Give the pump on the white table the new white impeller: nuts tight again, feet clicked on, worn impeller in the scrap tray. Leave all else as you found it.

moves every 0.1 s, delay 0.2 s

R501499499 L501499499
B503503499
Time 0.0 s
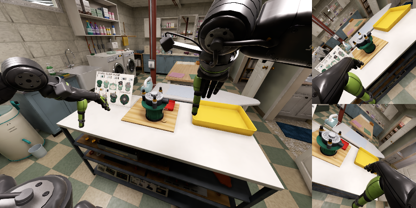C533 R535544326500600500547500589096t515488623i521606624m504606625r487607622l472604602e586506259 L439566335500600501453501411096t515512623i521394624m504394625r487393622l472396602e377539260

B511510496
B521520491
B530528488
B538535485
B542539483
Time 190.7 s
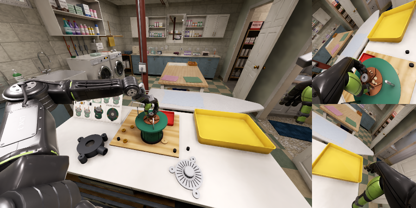C533 R618553326500600500550500587096t515488623i521606624m504606625r487607622l472604602e621528233 L494590369499600501433500426033t515477624i524430625m506429625r490460566l478461559e407539321

L500499500500540500500e511519512
L500499499500544500500e516523515
L499499499500548500500t500498500i500502500m500502500
L500499499499541500500t500488500i500511500m500511500
L501498499500527500500i500511500m500511500
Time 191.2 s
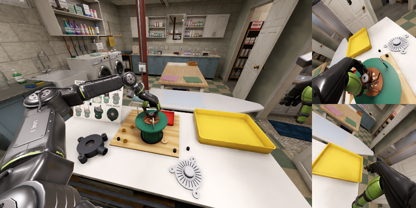C533 R618553326500600500550500587096t515488623i521606624m504606625r487607622l472604602e621528233 L494590369499600500400499502033t515477624i524430625m506429625r490460566l478461559e410548325

L500498498500509500500t500498500i499501500m500501500
L500498498500493500500t500492497i499501499m500501498r500500499l501500499
L499499498501475500500t501483494i499504498m500505497r500500497l501500497
L499499498501459500500t502479493i499509497m500508497
L500498498501454500500r500500497l501500497
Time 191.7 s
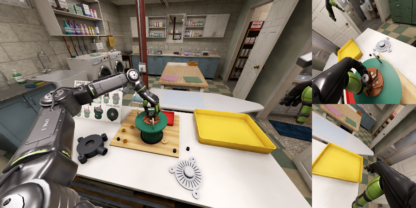C533 R618553325500600500550500587096t515488623i521606624m504606625r487607622l472604602e621528232 L494590369499600500403499524019t515471624i524436625m506436624r490460565l479461559e416550329

L501498498501455500500t504481494i498510497m499510497r500500497l501499497
L501499498501457500500m499510496e491491492
L501499498501458500500i498510497r500500497l500500498
L501498499500458500500r500499497l500500498
L501499499500456500500
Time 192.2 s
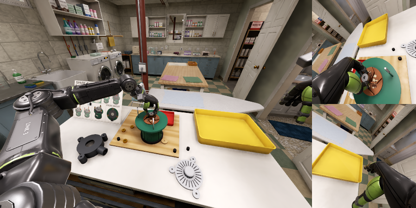C533 R618553325500600500550500587096t515488623i521606624m504606625r487607622l472604602e621528233 L494590369499600500412499452017t514469624i524437625m506437625r490460561l479460554e406548322

L500499498501452501500e521496514
L500498499501449501500t504481494r500499498l500499499
L500498499501446501500
L500498499502444501500e548483520
L500498500501445502500i498511497r499499499l500499499
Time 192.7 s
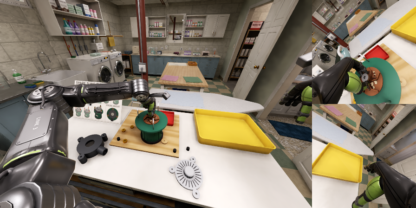C533 R618553326500600500550500587096t515488623i521606624m504606625r487607622l472604602e621528233 L494590369501600499491499400016t515469624i524437625m506437624r490459557l479460552e413545327

L499497499501445502500e552478512
L499498499501444501500e553466504
L498497500501444501500e552464498
L498496500501445501500e549475497
L498496500501450501500e539491499
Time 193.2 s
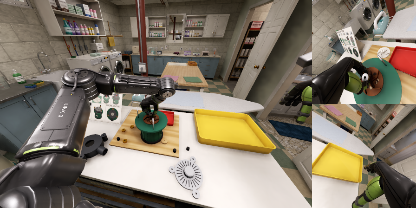C533 R618553325500600500550500587096t515488623i521606624m504606625r487607622l472604602e621528233 L494590369500600500582500442016t516469624i524437625m506438624r490458556l478458551e438533334

L498498500501464500500t501481493m500507497r500499499e525501501
L498499500500480500500
L498499499500491500500e508500500
hold
hold
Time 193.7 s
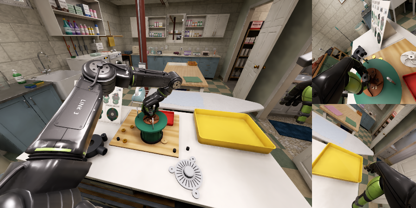C533 R618553325500600500550500587096t515488623i521606624m504606625r487607622l472604602e621528233 L494590369500600500600500507016t515469624i524438625m506438624r490457556l478458551e455527333

L499496499
L499492499
L499488499
L499486498
L500487499
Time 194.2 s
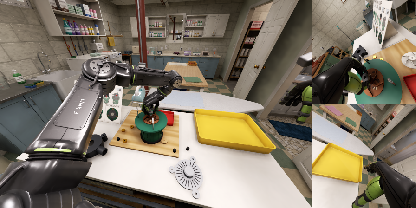C533 R618553325500600500550500587096t515488623i521606624m504606625r487607622l472604602e621528232 L494588369499600500600501507016t515469624i524437625m506438624r490457556l478458551e455526333

L500490499e504492496
L499494499
hold
hold
L495495499500504500500
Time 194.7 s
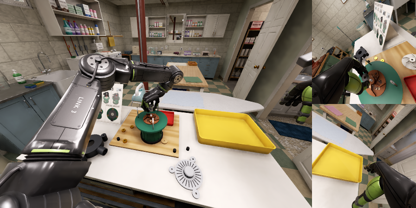C533 R618553325500600500550500587096t515488623i521606624m504606625r487607622l472604602e621528233 L494583368499600500600501507016t515469624i524437625m506438624r490457556l478458551e456523331

L490490500500509500500
L481482501500516500500t501481494i498511496
L471476501500523500500
L462474501499529499500
L455478502499532500500e441494482
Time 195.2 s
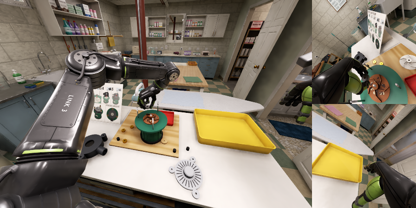C533 R618553325500600500550500587096t515488623i521606624m504606625r487607622l472604602e620528232 L488578369499600500599501488016t515469624i524437625m506438624r490457556l478458551e450520330

L452494503500534500500e437506481
L454512503499534500500e435521482
L463529502499534500500
L474542501500535500500e448547486
L483549499500535500500e455556486
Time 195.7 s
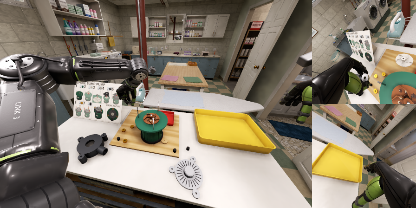C533 R618552325500600500550500587096t515488623i521606624m504606625r487607622l472604602e621528233 L466573371500600500578500437016t515469624i524438625m506438624r490457556l478458551e417521321

L489550498500534500500e462556483
L492550498500534500500e468549479
L493551499500534499500e476535477
L496551499500534499500e481524479
L498550498500534499500
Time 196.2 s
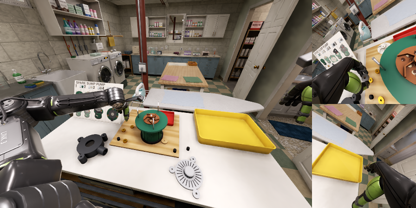C533 R618553326500600500550500587096t515488623i521606624m504606625r487607622l472604602e621528233 L457599372500600500523500403016t515469624i524438625m506438624r490457556l478458551e394549311

L498546498500530499500
L498539499501523499500
L499530499500513500500
L500521499500504500500
L501513499
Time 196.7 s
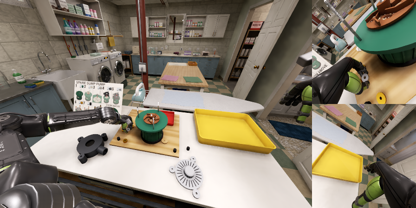C533 R618552326500600500550500587096t515488623i521606624m504606625r487607622l472604602e621528233 L455627372500600500464500407016t515469624i524438625m506438624r490457556l478458551e388557303

L501508499
L500504499
hold
hold
hold
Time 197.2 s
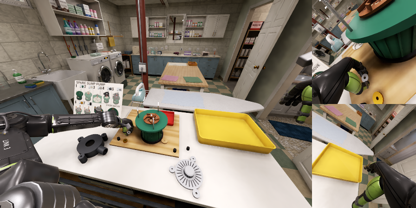C533 R618552326500600500550500587096t515488623i521606624m504606625r487607622l472604602e621528233 L455632373500600501463501407016t514469624i524438625m506438624r490457556l478458551e389557305

L500501499t502485496i498508497m501505498
L500500499t501495499i499503499m500502499
L499499499t500501500i500499500m500499500
Lt500503500i500497500m499497500
Lt500505500i500495500m500495500
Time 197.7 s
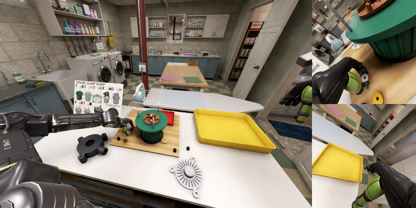C533 R618552326500600500550500587096t515488623i521606624m504606625r487607622l472604602e621528233 L455632373500600500463500407018t514470624i523437625m506437624r490457556l478458551e389557305

Lt500509500i500491500m500490500r500502504l500501504
L501494498t501510500i500490500m501493501r500501503l500501503
L501486499t501508500i500491500r500502506l501502506
L501473500500501500500t501502500i500497500r500501504l500501503
L501462499500503500500t500498500i500499500r500501506l501501505
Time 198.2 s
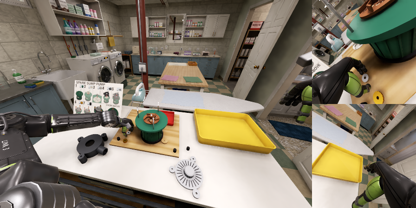C533 R618552326500600500550500587096t515488623i521606624m504606625r487607622l472604602e621528233 L455631372500600500463500407038t514480624i524427625m506427625r490459559l478459554e389557305

L501453499500503500500t501491499i500503500m500502499l501500503
L502448499500504500500t500498500m500501500r500500503
L503446499500504500500t500494499m500503499
L505446499500504500500t500502501m500499501
L507447499499504500500t500502501
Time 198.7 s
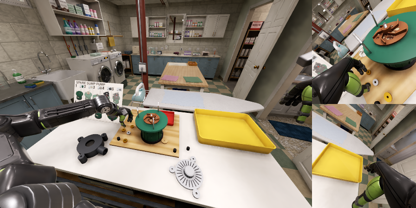C533 R618552326500600500550500587096t515488623i521606624m504606625r487607622l472604602e621528233 L455608372500600500458500409034t515477624i524427625m506428625r490460566l479461559e386557301

L509446499499504500500
L514448499500504500500
L521452498500503500500
L533466496500503500500
L543482495500504500500
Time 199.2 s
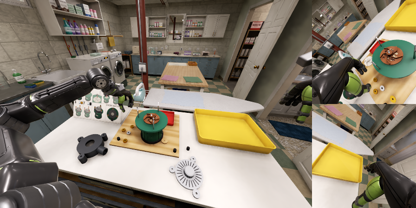C533 R618552326500600500550500587096t515488623i521606624m504606625r487607622l472604602e621528233 L461579372500600500451500413036t515478625i524427625m506428626r490460566l479461559e389552305

L548501495500504501500
L547514496501503500500e524486521
L542520495501503500500
L534519495500503500500
L523515496500502499500
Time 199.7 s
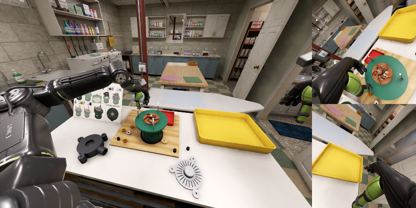C533 R618553326500600500550500587096t515488623i521606624m504606625r487607622l472604602e621528233 L484577370500600500446500416036t515478625i524427625m506428626r490460566l479461559e401543317

L514509498
L506503498
L501500498500501500500
hold
hold
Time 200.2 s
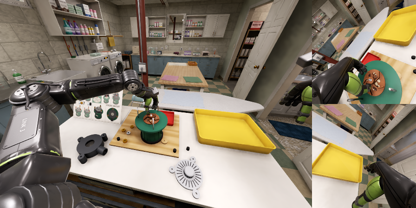C533 R618553325500600500550500587096t515488623i521606624m504606625r487607622l472604602e621528233 L494583369500600500443500418036t515478625i524427625m506428626r490460566l479461559e407542322

hold
hold
L500498500
hold
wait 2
L500504498
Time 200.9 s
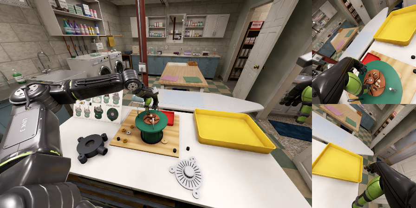C533 R618553326500600500550500587096t515488623i521606624m504606625r487607622l472604602e621528233 L494583369500600500443500418036t515478625i524427625m506428626r490460566l479461559e407542322

L500510498
L500516499500499500500
L500519500501499500500t500493500i500504501m500507500
L500517499t500487500i500511501m500513500
L500512498t500487499i500511500m500513499
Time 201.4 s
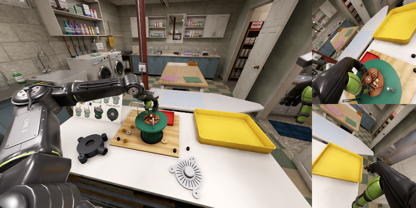C533 R618553326500600500550500587096t515488623i521606624m504606625r487607622l472604602e621528233 L494589369500600500443500418036t515478625i524427625m506428626r490460566l479461559e407543323

L500506498t500495499m500506499
Lt500499499i500505499m500502499
Lt501491498m500506498r500500499l500500499
Lt501482495i499507498m500509497r500500497l500500497
Lt502476492i498509497m499511495
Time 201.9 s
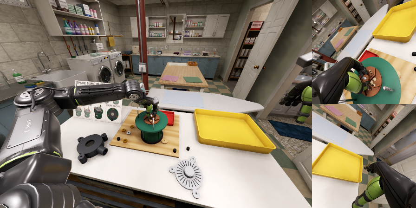C533 R618553326500600500550500587096t515488623i521606624m504606625r487607622l472604602e621528233 L494593369500600501444501417017t515471625i524439625m506438626r490460566l479461559e407545323

Lr500500497
Li498509497m499512495r500500497l501499498
Ll501499498
L500496500r500500497l501499498
L500492500l500500498
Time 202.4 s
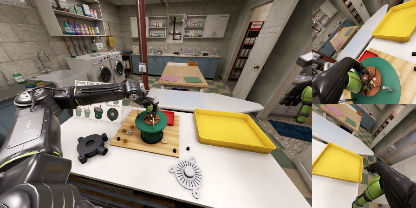C533 R618553326500600500550500587096t515488623i521606624m504606625r487607622l472604602e621528233 L494593369500600500443500418014t515468624i524439625m505439625r490460561l479460556e407545323

L500486499t501481494i499508497m501510496r500499497l500500498e501491499
L500481499t501483495i499507498m501508497l500500498e501491499
L500478499t501484495r500499498l500499498
L501479499i499506498r500499498
L500481499t501482494i498508497m499510496l500499499
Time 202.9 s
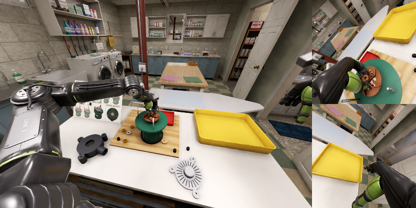C533 R618553326500600500550500587096t515488623i521606624m504606625r487607622l472604602e621528233 L494588369500600500444500417015t515469625i524439625m506438626r490459558l479459552e407543322

L500485498t502480493i498509497m499511495r499499499
L500491498t502477492i498510497m499512495r499498499
Lt502478492
L500499499
hold
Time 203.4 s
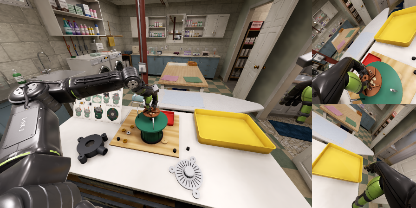C533 R618553326500600500550500587096t515488623i521606624m504606625r487607622l472604602e621528233 L494580369500600500443500418014t515468624i524439625m505439626r490457556l478458551e408541322

L500498499
L500493499
L500486499
L500475499501500500500
L502466501502498500500
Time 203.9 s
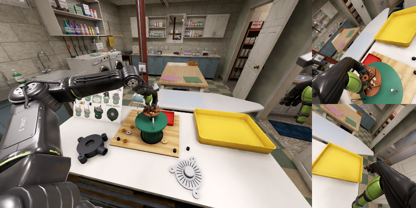C533 R618553326500600500550500587096t515488623i521606624m504606625r487607622l472604602e621528233 L494579369500600500443500418014t515468624i524439626m505439626r490457556l478458551e408540322

L508468514502489501500e520480507
L515475528501480501500e534476513
L520486539501474500500e545480517
L523495544501471500500e552484517
L523498545502469501500e560487516
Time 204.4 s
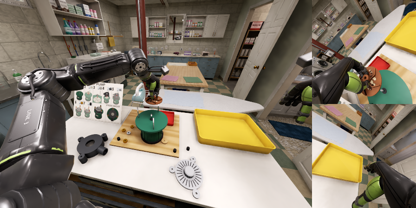C533 R618553326500600500550500587096t515488623i521606624m504606625r487607622l472604602e621528233 L499565378499600502462502408014t515468624i524439626m505439626r490457556l478458551e417532326

L523498544502470501500e566491513
L520498539502473500500e563497508
L516498533502477500500e561502505
L514500530502479500500
L513512526502482500500t501479493i498511496
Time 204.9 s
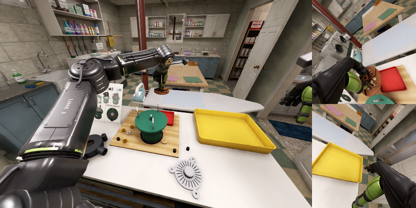C533 R618553325500600500550500587096t515488623i521606624m504606625r487607622l472604602e621528232 L511564401498600501515501401014t515468624i524439626m505439626r490457556l478458551e448526332

L511526522501485500500
L506539514501490500500
L501548504
L497551499
L496551499e495521506
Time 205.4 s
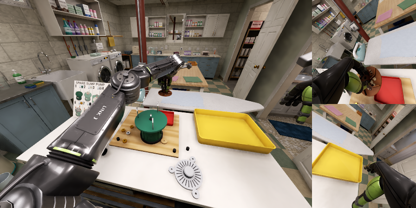C533 R618553325500600500550500587096t515488623i521606624m504606625r487607622l472604602e620528232 L517578413497600501541502409014t515468624i524439625m505439626r490457556l478458551e474535333

L498552499
L499550499
L500545498
L499538498500501500500
L499527498
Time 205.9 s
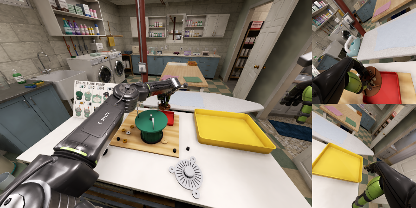C533 R618552325500600500550500587096t515488623i521606624m504606625r487607622l472604602e621528232 L517606413498600501541502409014t515468624i524440625m505439626r490457556l478458551e471547336

L498515499
L499506499
hold
hold
hold
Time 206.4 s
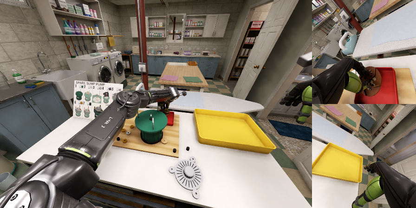C533 R618553325500600500550500587096t515488623i521606624m504606625r487607622l472604602e621528232 L517617413498600501540502408014t515468624i524440625m505439626r490457556l478458551e471555337

hold
hold
L498498498
hold
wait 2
L501502494
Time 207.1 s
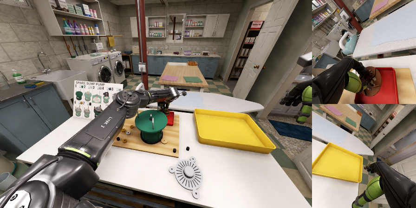C533 R618553325500600500550500587096t515488623i521606624m504606625r487607622l472604602e621528232 L517617413498600501540502408014t515468624i524440625m505439626r490457556l478458551e471555337

L503506489
L503514489e503503499
L502521492
L501521495
L500518497
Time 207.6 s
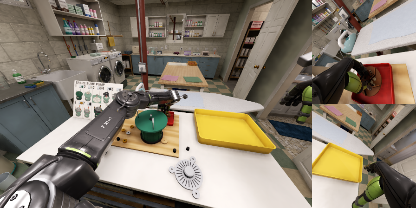C533 R618553325500600500550500587096t515488623i521606624m504606625r487607622l472604602e621528232 L518622409498600501540502408014t515468624i524440625m505439626r490457556l478458551e471555337

L499513499
L498509499
hold
hold
Lt501479493m501512494
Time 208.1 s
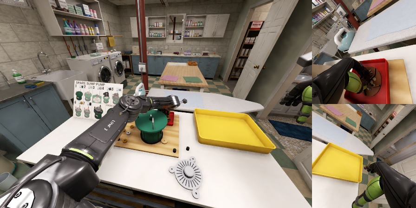C533 R618552325500600500550500587096t515488623i521606624m504606625r487607622l472604602e621528233 L519629409498600502540502408014t515468624i524439625m505439626r490457556l478458551e472559337

hold
Lt500484495i498508497m500510496
L499502498t500494499i499503499m499504499
L499499498500500501500t500501500i500499500m499499500
Lt500503500i500497500m499497500
Lt500505500i500495500m499495500
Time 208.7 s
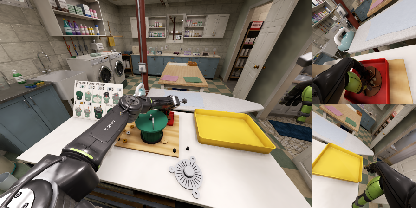C533 R618553326500600500550500587096t515488623i521606624m504606625r487607622l472604602e621528233 L519629409498600501540502409015t515468624i524439625m506438626r490457556l478458551e472560337

Lt500512500i500489500m500489499r500502504l501502502
L498498499t500513500i500491500m501491499r500501504l500501503
L498494499t500511500i500495500m501495500r500502507l501502506
L498488499m501500500r500500504
L498478499t500499500r500500504l500500502
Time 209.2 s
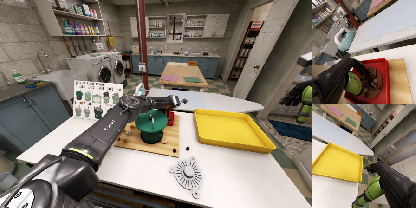C533 R618552325500600500550500587096t515488623i521606624m504606625r487607622l472604602e621528233 L518629409497600501540502409035t515478624i524428626m505428625r490458559l478460553e472559337

L495468500t500496500r500500502l500500502
L488461502r500500502
L479460506500502500500e482477502
L469469510499511499500r500501501l501500501e466480503
L461480512499521499500r500501501e451488503
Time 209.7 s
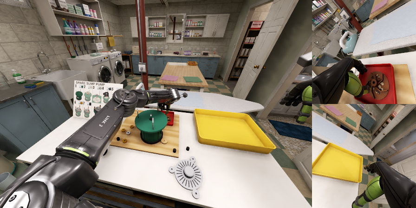C533 R618553325500600500550500587096t515488623i521606624m504606625r487607622l472604602e620528232 L516616409497600502540503408037t515480624i524427626m506427625r490459564l478461558e467552337

L457493513499529499500e444498500
L457504514498533499500e449507497
L461514513498533499500
L466520511499532499500
L472521509499530500500
